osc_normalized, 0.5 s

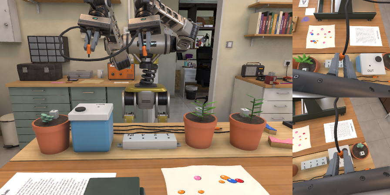R 610 -215 1205, 60 -12 -79, -3 -99 13, 12. L 641 -23 1200, 61 -1 -79, -18 -97 -13, 12. Base. Camera 1290 -36 1206, -96 3 -26, 3 100 1

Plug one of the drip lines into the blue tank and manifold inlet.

[0.034, 0.072, -0.395, 0.151, -0.104, 0.161, 1.00, 0.034, -0.202, -0.680, -0.166, -0.062, -0.270, 0.99, 0.000, 0.000, 0.000]
